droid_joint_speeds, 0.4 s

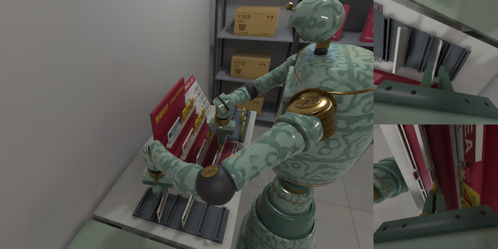R joints 53 8 -72 103 101 -136 -142, 351 17 123, 0 0 -100, 100 7 0, 5. L joints 72 56 -87 87 103 -87 -20, 480 364 96, 0 0 -100, 98 21 0, 16. Torso joints 377. Base. Camera 138 834 824, 35 -74 -58, -91 -40 -3

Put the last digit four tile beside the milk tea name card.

[-0.01, 0.00, 0.00, 0.00, -0.01, 0.00, -0.01, 0.85, 0.00, 0.00, 0.00, 0.00, 0.00, 0.00, 0.00, 0.85, 0.000, 0.000, 0.000, 0.000]
